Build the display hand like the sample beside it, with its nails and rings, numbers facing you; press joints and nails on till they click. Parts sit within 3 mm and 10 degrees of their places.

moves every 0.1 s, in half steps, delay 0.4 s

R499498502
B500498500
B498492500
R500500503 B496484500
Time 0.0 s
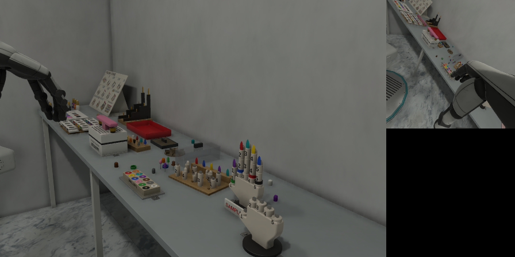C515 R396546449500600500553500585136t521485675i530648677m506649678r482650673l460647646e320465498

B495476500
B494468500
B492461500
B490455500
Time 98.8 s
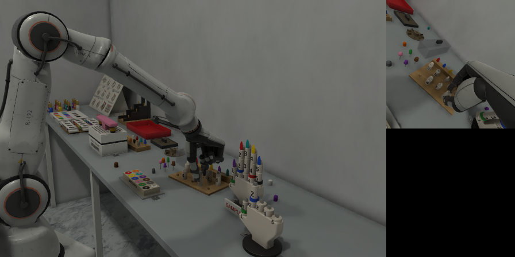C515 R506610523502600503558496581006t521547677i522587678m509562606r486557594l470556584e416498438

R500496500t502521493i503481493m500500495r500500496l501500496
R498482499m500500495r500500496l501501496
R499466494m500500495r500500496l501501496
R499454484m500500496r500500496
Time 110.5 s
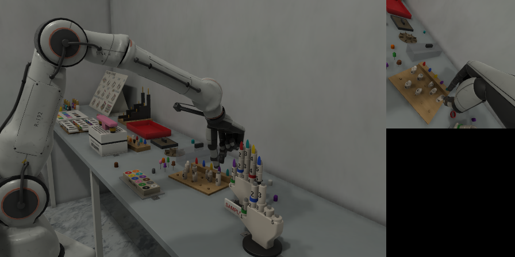C515 R523599524502600503550496586009t521545677i522588678m509562606r486557594l470556585e425501442

R498528499t500505500i500498500
R498520499t500507500i500496500
R498510499
R498502499t500506499i500496500
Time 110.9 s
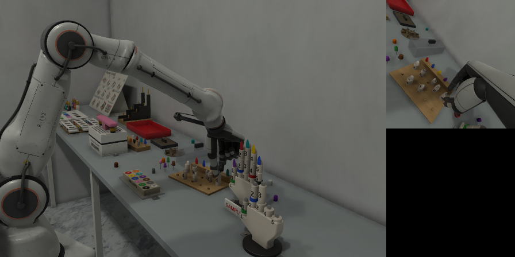C515 R523607524502600503549496587010t521544677i522588678m509562606r486557594l470556585e428502443

Ri501496499
Rt501511496i502489496m500500496r500500496l500500497
Rt502518494i503482494m500499495l501500496
R498496499t502519493i503481493r500500496
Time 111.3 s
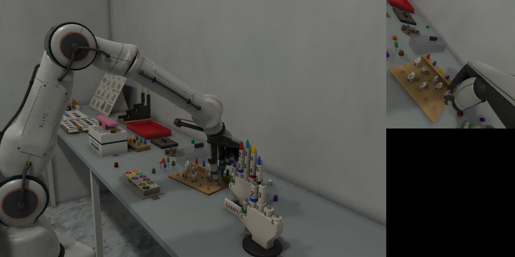C515 R523611524502600503549496587003t521549677i522586678m509562606r486557594l470556585e430503444

R498484499t502519494m500500495r500500496l501501496
R498466499m500500495r500500496
R501442498r500501496l501501497
R500426497m500500496r500501496l500501497
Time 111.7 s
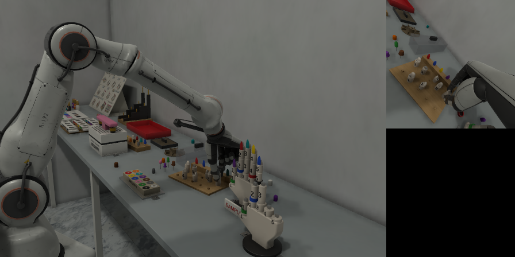C515 R523611524502600503549496587001t521551676i523584678m509562602r486557590l470556581e430503444

R497416488i503482494m500500496r500501496l500501497
R495414474500502500500
R492418451m500500496r499501497l500501497
R491426433500504500500
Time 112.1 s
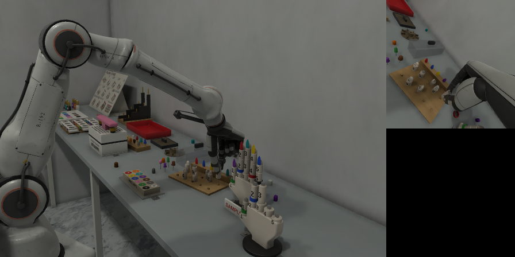C515 R523602524502600503549496587001t521551676i523584678m509562597r486558586l470557577e427502443

R492438415499506502500m500501497r499502498l500501498
R495450402499506502500
R500464392499506502500m500502498r500502499
R508474382498508503500
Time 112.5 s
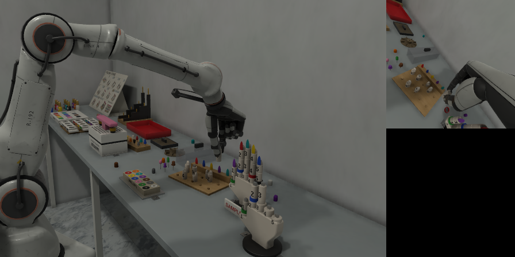C515 R522584516503600504550495586001t521551676i523584678m509562592r486559581l469559574e420499438

R516480378498508503500
R523482376498508503500
R531482378498510503500
R540482382497510500500
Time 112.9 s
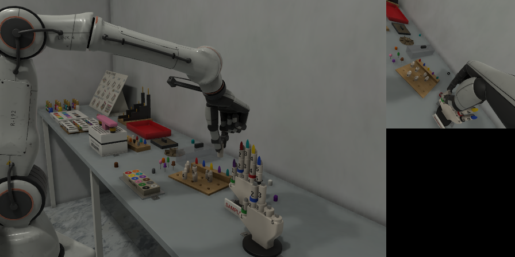C515 R521574495503600504555495584001t521551676i523584678m510564589r486560580l469559572e409497431

R547482387497508500500
R554482390496508502500
R558484398496508502500
R557490413499506502500
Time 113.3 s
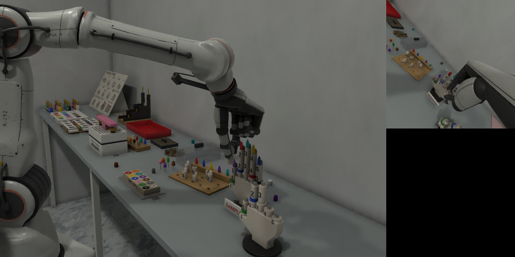C515 R527570468503600504560495579002t521551676i523584678m510564589r486561580l469559572e407496428

R549502430497506500500
R539516447
R526532467498502499500
R513542483
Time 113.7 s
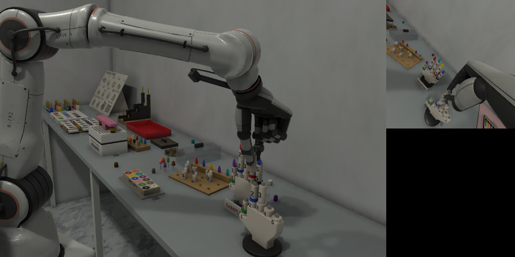C515 R538566446502600503565496576002t521551676i523584678m510564589r486561580l469559572e416497426

R505540494
R501530498
R497518500
hold
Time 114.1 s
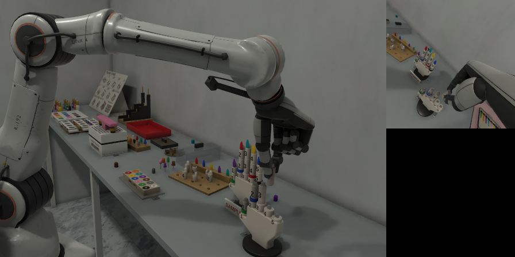C515 R546569436502600503567496575002t521551676i523584678m510564589r486561580l469559572e425500423

hold
hold
hold
R499498502
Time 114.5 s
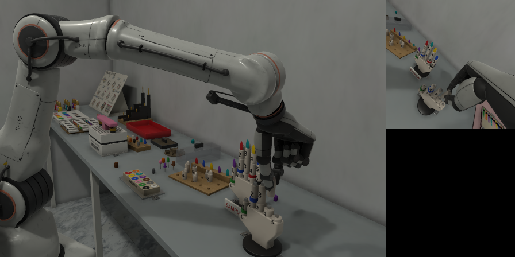C515 R547577435502600503567496574002t521551676i523584678m510564589r486561580l469559572e427500422

R498498503
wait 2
Rt503518494r500501499
hold
R497504498
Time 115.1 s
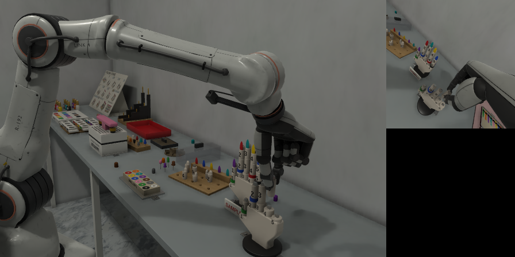C515 R547576435502600503567496574002t521551676i523584678m510564589r486561580l469559572e426500422

R495512496
R495518496502500501500
R496520499
R497518500
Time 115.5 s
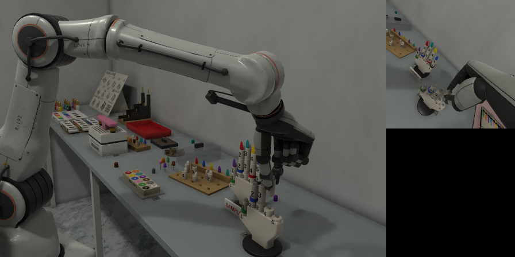C515 R547576435502600503567496574002t522551676i523584678m510564589r486561580l469559572e426500423

R497512500
R497508500
R499508502
R499508502
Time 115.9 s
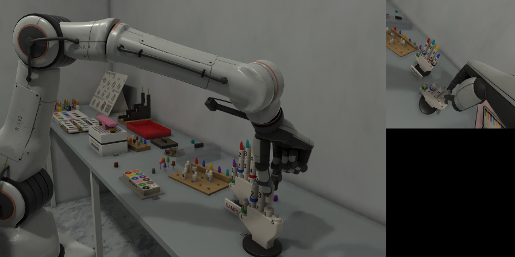C515 R546581435502600504567496574002t522551676i523584678m510564589r486561579l469559572e427500422

R498508499
R498510499
hold
hold
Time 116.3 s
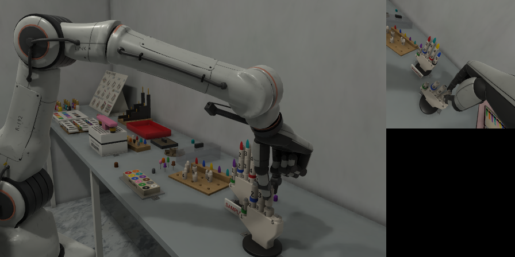C515 R546583435502600504567496574002t522551676i523584678m510564589r486561579l469559572e427500422

R499502502
R500494500
R500492500
R500494500
R499502502
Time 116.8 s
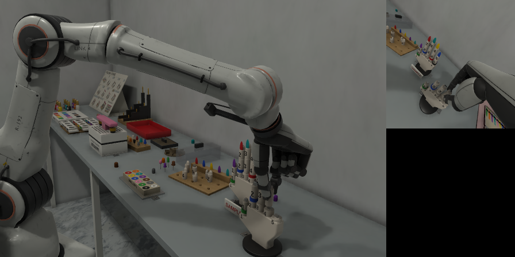C515 R546583435502600504567496574001t522551676i523584678m510564589r486561579l469559572e427500422

R499508502
R499510502
R497508500
hold
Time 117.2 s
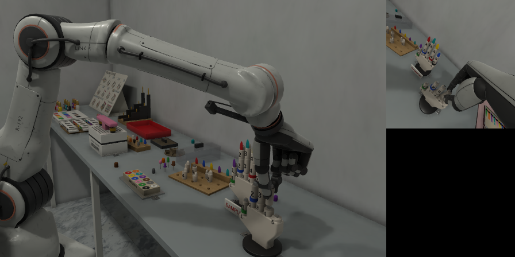C515 R546582435502600503567496574002t522551676i523584678m510564589r486561579l469559572e427500422

hold
hold
R500508500t503526490i504473489m500500501
R500514500t504528489i505471488
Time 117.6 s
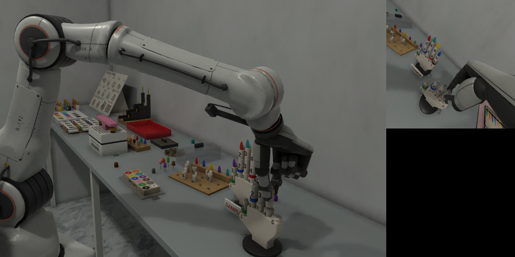C515 R546583435502600503567496574001t522551676i523584678m510564589r486561579l469559572e428501422

R497516500
R497518500
R497520500499500502500
R497520500
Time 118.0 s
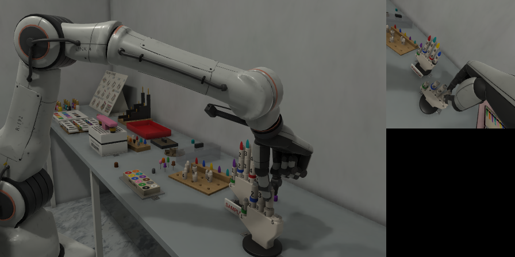C515 R546584435502600504567496574001t522552676i522584678m510564589r486561579l469559572e428501422

R494522501
R494526501t503529489m500500499
hold
hold
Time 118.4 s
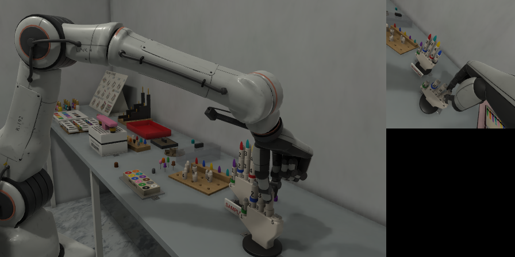C515 R546585434502600503567496574001t522552676i524584678m510564589r486561579l469559572e428501422

R496520502
R498512503
R498506503
R498502503
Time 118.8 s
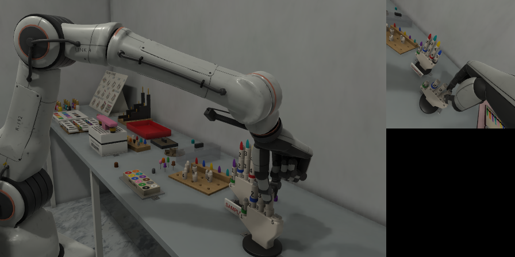C515 R546585434503600504567496574001t522552676i524584678m510564589r486561579l469559572e428501422

hold
hold
Rt502522492i502482493
Rt501508498i499497500m500499503r499500500
Rt500480504i497527504m500497505r500498503l501499502
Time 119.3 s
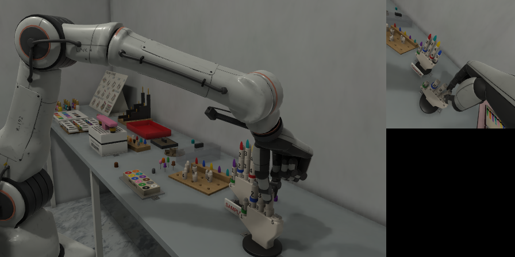C515 R546585434502600503567496574001t522552676i524584678m510564589r486561579l469559572e428501422

Rt498457504i497547503m499500508r500496505l501499504
R499500502t499441500i499556498m499499508r500498508l501498509
Rt501454496m499500509r500499506l500498505
Rt501474495i500518495m500500508l501497505
Rm500500506r500500503l501498504
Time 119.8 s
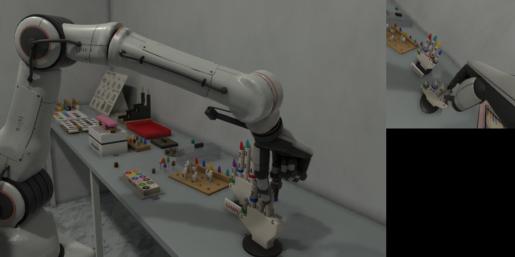C515 R546585435501600503567497574017t521542679i522599681m510562593r486560581l469558573e428501422

Rt500496499r500500503
Ri500501500r500500503
Rr500500503l500501501
Rl500501501
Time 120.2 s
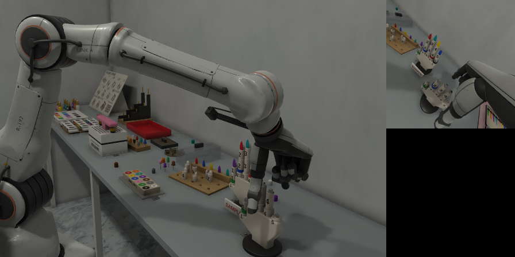C515 R546585435501600503567497574094t521488676i522645677m509562603r486558588l469556580e428501422

Rr500499502
R499492502
R499478502
R496460502t500509501i500495501
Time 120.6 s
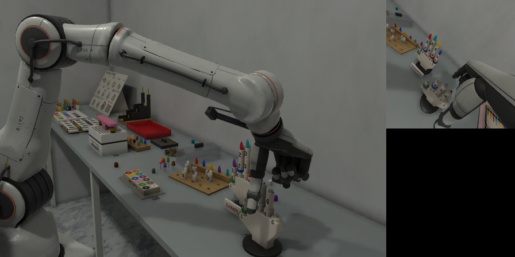C515 R546585435501600503567497574099t521484675i521649676m509562606r486558593l470555584e428501422

R494444505498502499500t500515501i500490502
R485440516497504498500t500515501i500489502
R473448532495506496500t500512500i500488500
R461456553491510495500t500512500i500488500
R454458579486514492500t500513500i500490500
